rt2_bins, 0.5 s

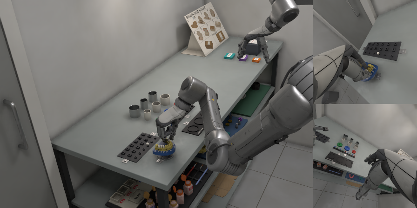R 515 -249 308, 0 0 -100, 100 0 0, 104, tips 9 -10 133, 25 112 135, 7 113 135, -11 113 131. L 651 147 70, -1 0 -100, -47 -88 0, 3, tips 16 -36 134, 17 -64 135, 6 -47 77, -10 -43 69. Base. Camera -137 938 843, 64 -60 -48, -72 -69 -8

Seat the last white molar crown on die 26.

0 128 128 128 128 128 128 0 128 128 128 128 128 128 128 128 128 128 128 128 132 129 137 128 128 124 242 129 128 128 128 128 128 128 128 130 128 128 129 128 128 128
